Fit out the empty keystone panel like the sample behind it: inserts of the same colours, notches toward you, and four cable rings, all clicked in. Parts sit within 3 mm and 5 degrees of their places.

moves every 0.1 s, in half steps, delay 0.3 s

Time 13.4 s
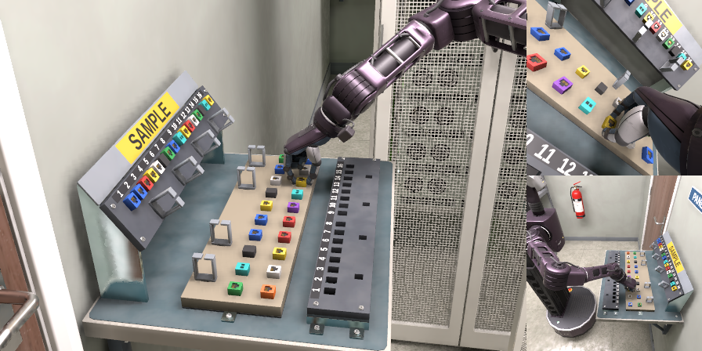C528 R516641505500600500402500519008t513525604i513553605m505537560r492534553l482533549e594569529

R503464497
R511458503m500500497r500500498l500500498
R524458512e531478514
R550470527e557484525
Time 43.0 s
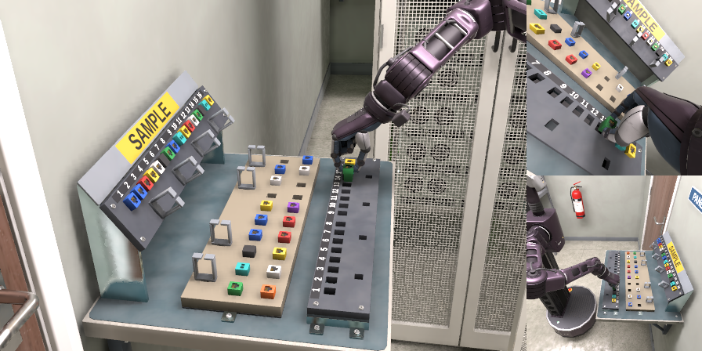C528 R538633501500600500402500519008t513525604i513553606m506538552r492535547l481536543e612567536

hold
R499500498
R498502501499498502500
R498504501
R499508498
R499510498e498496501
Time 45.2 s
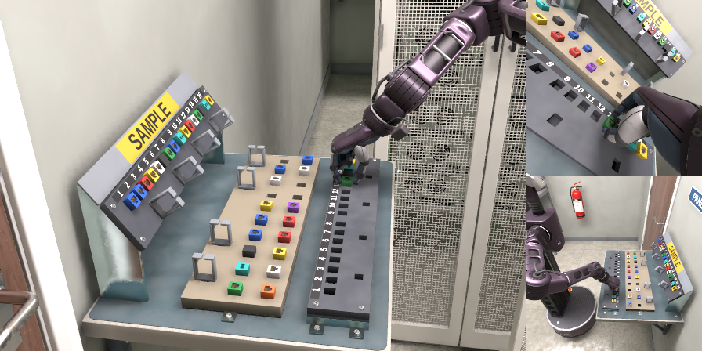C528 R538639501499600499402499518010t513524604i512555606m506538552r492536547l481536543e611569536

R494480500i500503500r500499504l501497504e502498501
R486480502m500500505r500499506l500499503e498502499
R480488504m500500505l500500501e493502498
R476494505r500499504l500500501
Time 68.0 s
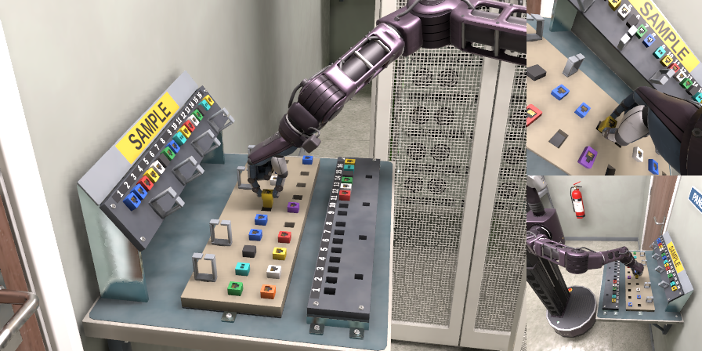C528 R501634484500600500402500519007t513525604i513553606m505536557r492534552l483533546e577566515

R610500491m500501498r500501498l500501499e561496545
R595506491e549500532
R575514493e538508524
R544520495e520512513
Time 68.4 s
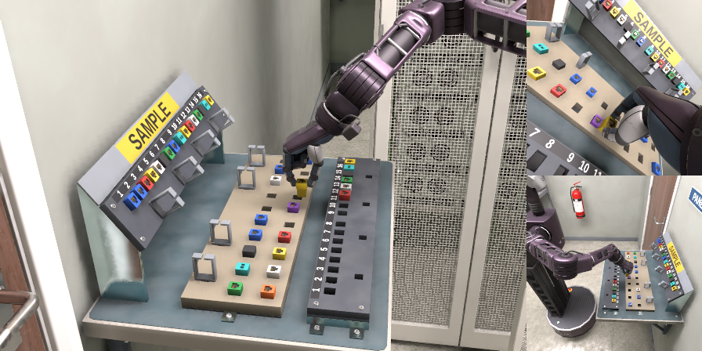C528 R518630483500600500402500519007t513525604i513553606m505536555r492534550l482533545e588564524

R518522497r500501499l500501499
R503516497
hold
hold
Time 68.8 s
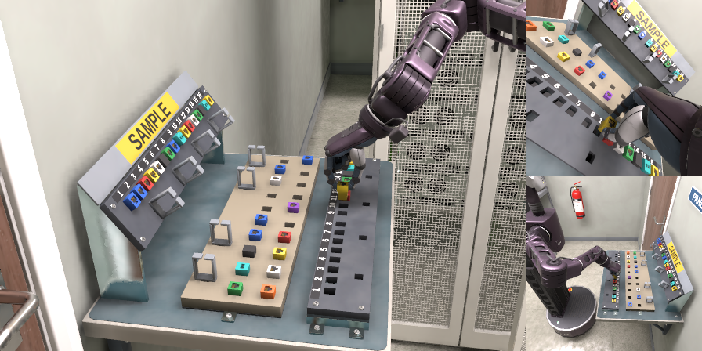C528 R534632482499600500402499519008t513525604i513553606m505537553r492535548l482534544e596565529

hold
hold
R499500498499498502500
R499504498
R500508500
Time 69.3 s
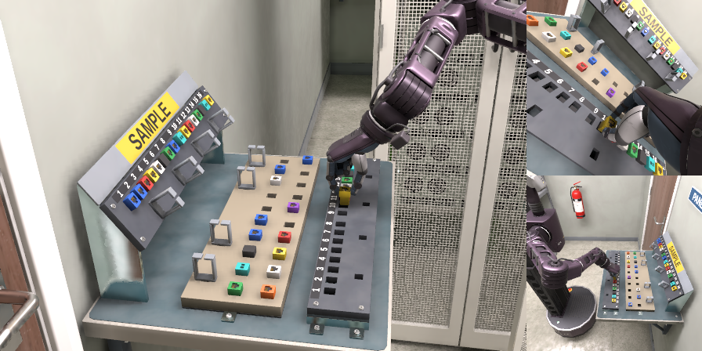C528 R535634482500600500402500519008t513525604i513553606m505537553r492535548l482535543e595566529

R501512498
R501512498
R501512498
R501510498
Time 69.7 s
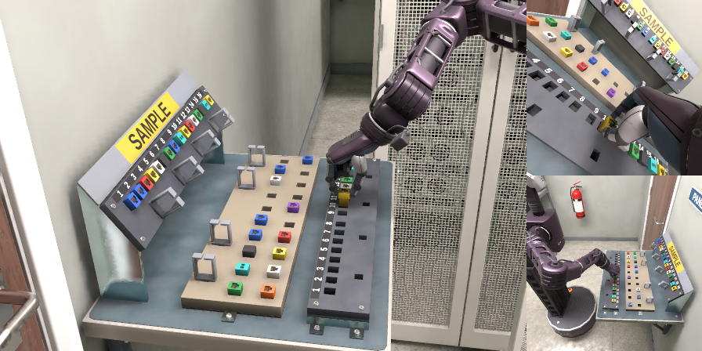C528 R534635482499600499402499518008t513525604i513553606m505537553r492535548l482535543e596567529

R501510498
R501510498
R501508498
hold
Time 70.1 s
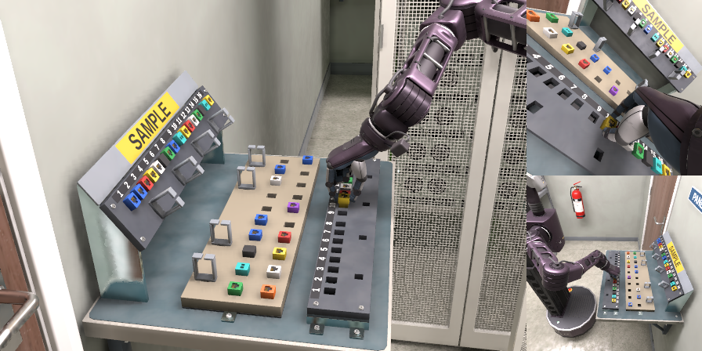C528 R534638482499600499402499518008t513525604i513553606m505537553r492535548l482535543e595568529

hold
hold
Rt500505499i501494499
R501500498t500501500i500499500
Rt500498500i500502500
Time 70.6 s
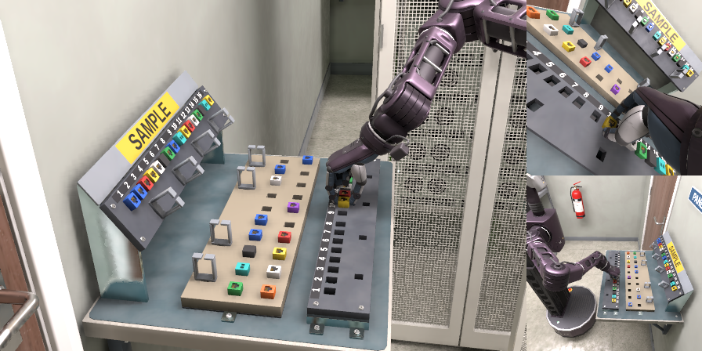C528 R534639482499600499402499518008t513525604i513553606m505537553r492535548l482535543e595570529

Rt500496500i500504500
R499492498t500492500i500507499m500500502r500500501l500500501
R498482499501502498500t500494500m500500503r500498503l500498502
R492480500t500497500m500499506r500499505l500498505
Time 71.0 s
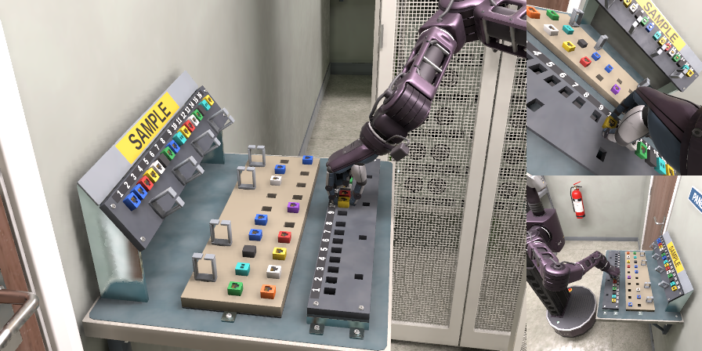C528 R534639482499600499402499518010t513524605i513555606m505537553r492535548l482535543e595570529

R484484503i500501500m500499506r500499503l500499503
R478490504m500499506r500500502l500500502
R478496504i500499500r500500502l500500501
R482508503r500500504l501499503
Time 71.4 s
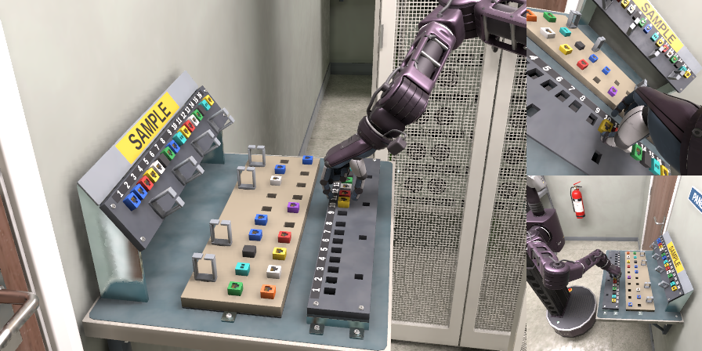C528 R533636482500600500402500519019t513518605i512561605m505537557r492534551l482533546e595568529

R490520501
R496524499
R500528500e493508496
Re495508497
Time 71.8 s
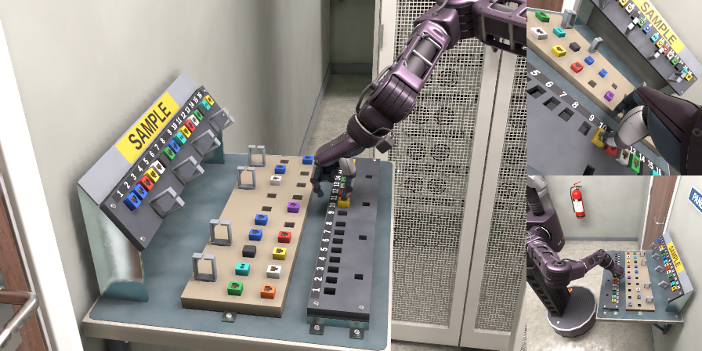C528 R529637484500600500402500519019t513517605i513561605m505536562r492534554l482533549e593568528

R499528502
Rt502501501
Rt503502501
R501526502
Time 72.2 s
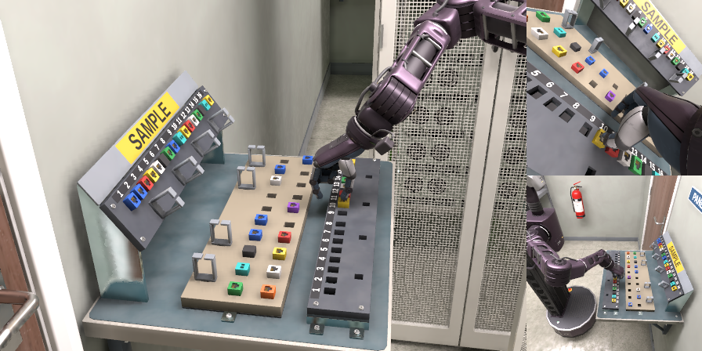C528 R529637483500600499402500519018t511517604i513561605m505536562r492534556l482532550e592567527

R501512502
R498496501t502503501i500498500
R492490494t501503500i500495500r500500499
R484486482t501509498i501490498m500500498r500500497l500500498
R475488465t499500500i500500501m500501501r499500500l500501500
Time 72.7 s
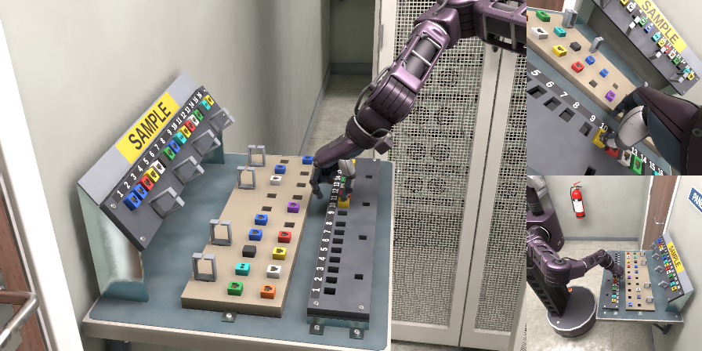C528 R529637483501600499402501519018t512518604i513561605m505536562r492534556l482532550e592567527

R465494452i500503500
R450498435t499496501l500500501e438496449
R441500425t500498500r500500501e430498437
R437498420e432500430
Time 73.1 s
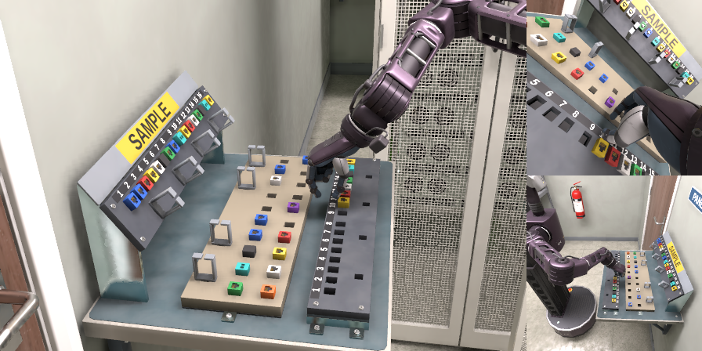C528 R525635480500600500402500519009t513524604i513554605m506536561r492534554l482533549e589566525

R437498420
R438498422
R438498422
R440500422
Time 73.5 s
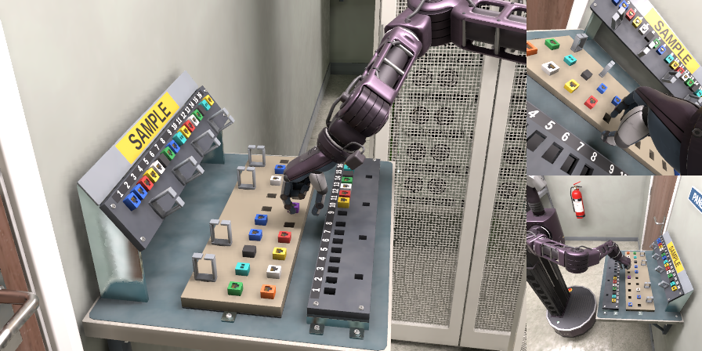C528 R514635466501600500402501519016t512520604i513559605m506537563r491534556l482533550e575566512

R440498424e459510416
R450500433e467510422
R460500447e477508436
R473504464e485514454
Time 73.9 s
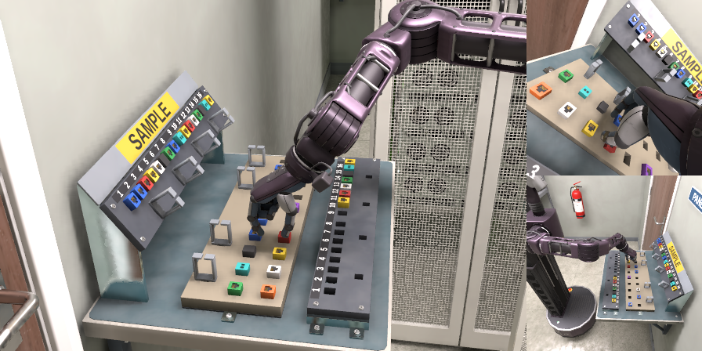C528 R500635450501600500402501519016t512520604i513559605m506537563r491534556l482533550e564569496

R485506477
R495506489
hold
hold
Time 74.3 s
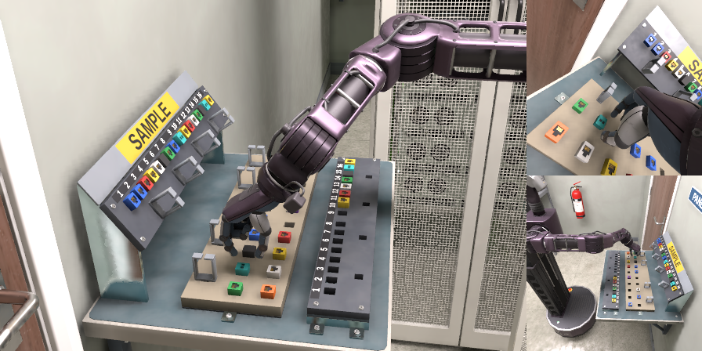C528 R491635438501600500402501519016t512520604i513559605m506537563r491534556l482533550e558571482

hold
R500512500
R500524500
R501524498
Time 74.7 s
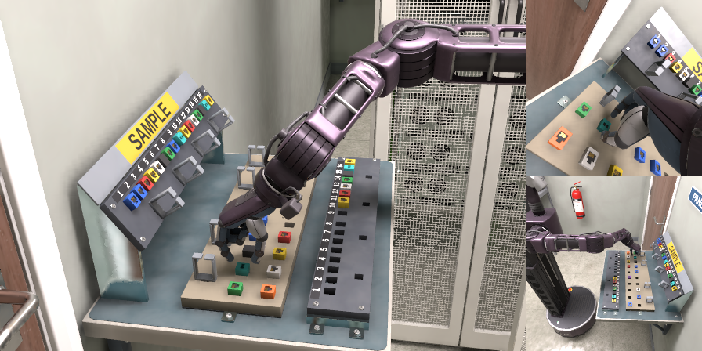C528 R490636437500600500402500519016t512520604i513559605m506537563r491534556l482533550e558572480

R503516497
hold
hold
hold
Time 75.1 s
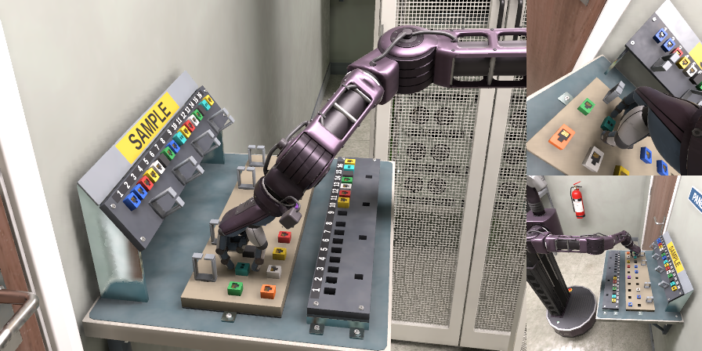C528 R490640437500600500402500519016t512520604i513559605m506537563r491534556l482533550e558575480

Rt500505500i500496500
hold
Rt500505500
Rt500504500i500496500
Rt500504500
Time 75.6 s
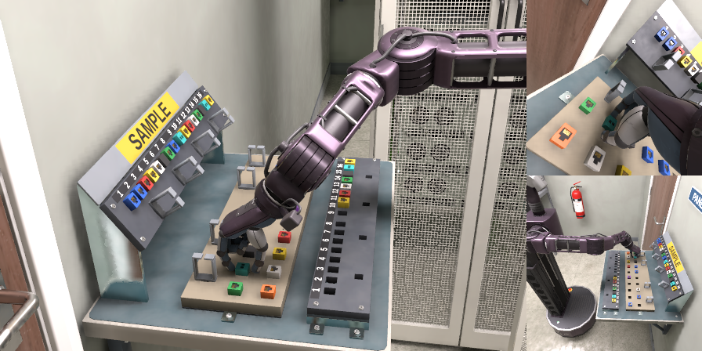C528 R490641437500600500402500519013t513521604i513558605m506537563r491534556l482533550e558575480

Rt500500499i499500500
Rt500504499i500496499m500500499r500500499
Rt501508498i501492498m500500497r500500497l501500498
R501496498t501508498
R501488498t501509498i502492498m500500497
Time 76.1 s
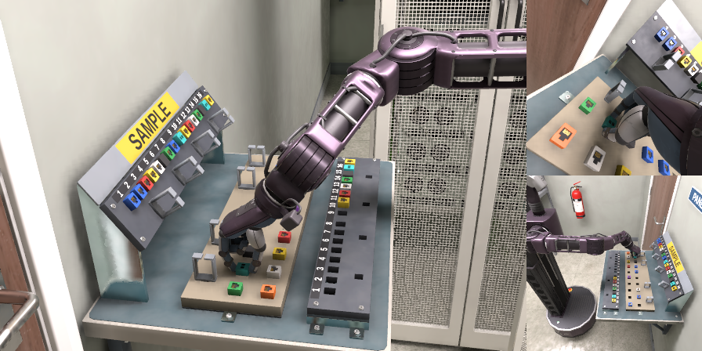C528 R490641437500600500402500519009t513525605i513555605m506537563r491534556l482533550e558575480

R502478499i501492498m500500497r500500498l501500498
R502468499r500500498
R507460504m500500497r500500498l500500498
R518456513e507466525
